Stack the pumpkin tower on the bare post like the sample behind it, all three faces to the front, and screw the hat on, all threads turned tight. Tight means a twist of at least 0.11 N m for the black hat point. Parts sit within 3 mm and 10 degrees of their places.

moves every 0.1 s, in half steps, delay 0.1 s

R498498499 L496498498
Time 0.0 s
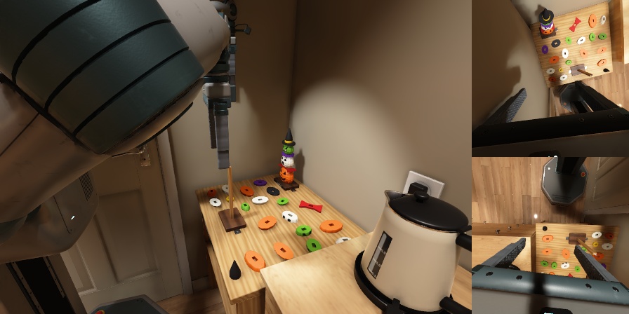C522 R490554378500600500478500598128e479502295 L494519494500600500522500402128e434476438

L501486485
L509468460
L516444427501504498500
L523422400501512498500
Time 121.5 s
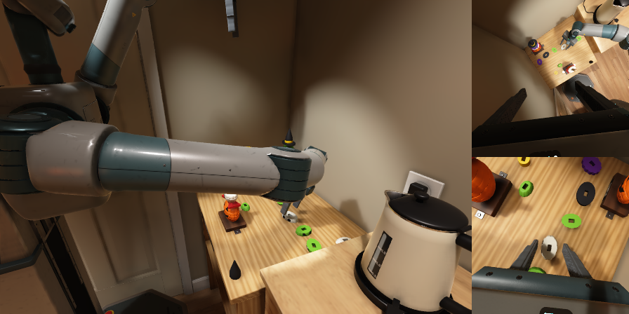C522 R552639437481595525580500560064e522552350 L501473482507600499491500400128e431443441

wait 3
R496498502
hold
hold
R497512500
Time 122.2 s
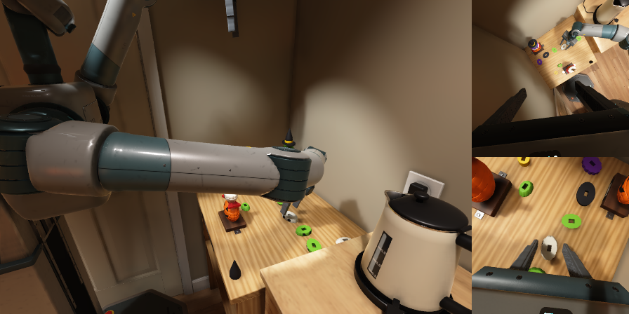C522 R552640437481595525580500560064e522552350 L501473482507600499491500400128e431443441

R497524500
R496534499
R496534499
R498528499
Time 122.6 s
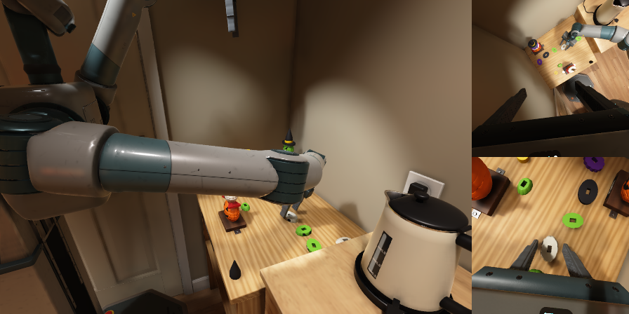C522 R552643437481595525580500560064e522554351 L501473482507600499491500400128e431443441

R498520499
hold
hold
hold
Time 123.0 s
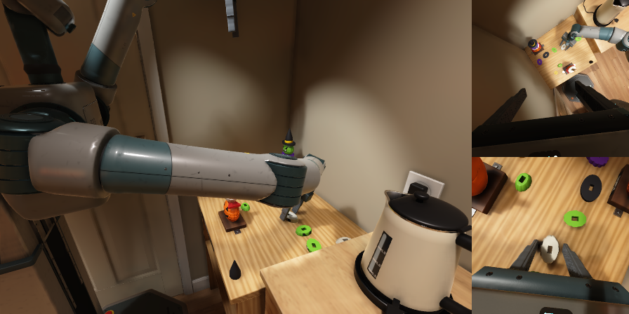C522 R552647437481595525580500560064e521557352 L501473482507600499491500400128e431443441

R498498499498500499480
hold
hold
hold
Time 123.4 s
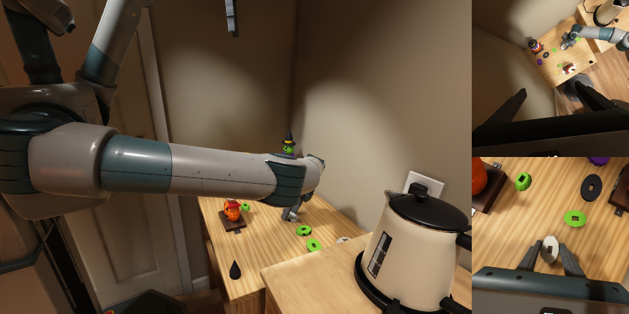C522 R552647437481595524580500560049e521557352 L501473482507600499491500400128e431443441

hold
R497498500
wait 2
R494468501
R490438500501502498500
R477398500501504498500
R462374497500506500500
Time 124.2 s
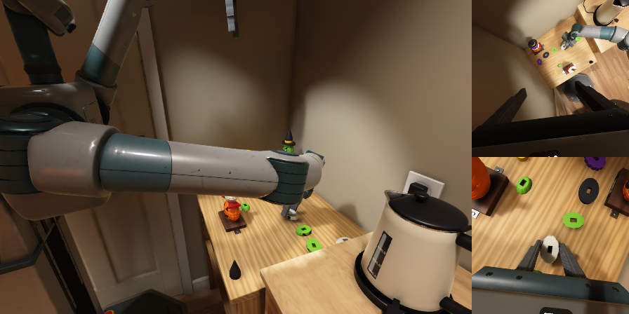C522 R551642437482595525580500560049e521554351 L501473483507600499491500400128e431443441

R444360498499510502500
R431356498499514502500
R417360500499516502500e511408458
R407364500499518502500
